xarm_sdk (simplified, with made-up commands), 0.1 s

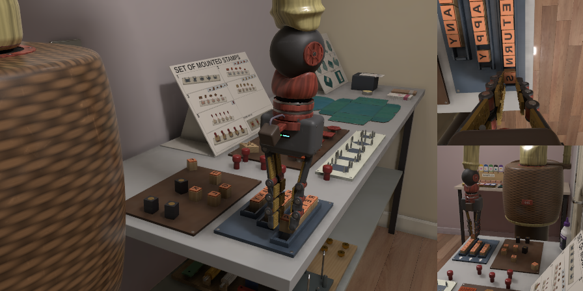R 429 -226 50, -1 0 -100, 4 -100 0, 19. Camera -181 -488 395, 79 52 -32, 55 -84 1
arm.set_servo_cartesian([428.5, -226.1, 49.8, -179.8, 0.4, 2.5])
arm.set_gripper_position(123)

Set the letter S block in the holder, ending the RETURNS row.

arm.set_servo_cartesian([429.3, -226.9, 47.2, -179.7, 0.3, 2.5])
arm.set_gripper_position(73)
